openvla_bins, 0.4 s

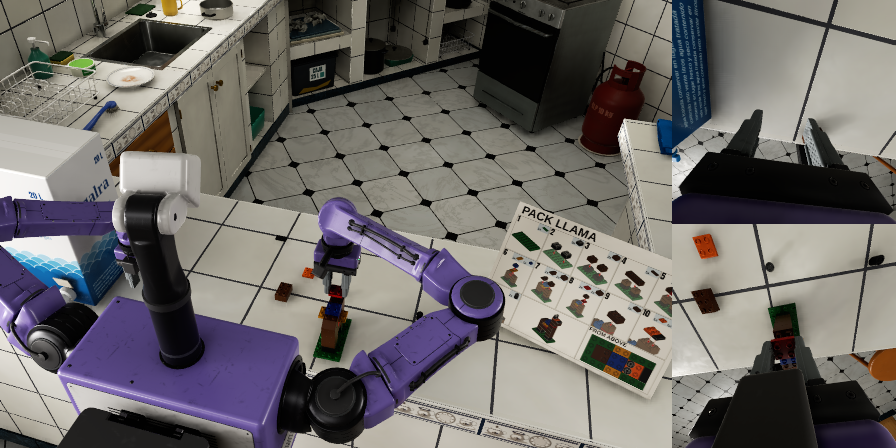R 2 146 1288, -1 76 65, 97 17 -18, 31. L -463 147 1383, -1 76 65, 97 18 -19, 58. Base. Camera 1084, 2 -76 -65

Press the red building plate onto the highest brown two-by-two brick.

128 136 135 128 127 127 57 128 128 128 128 128 128 158 128 128 128
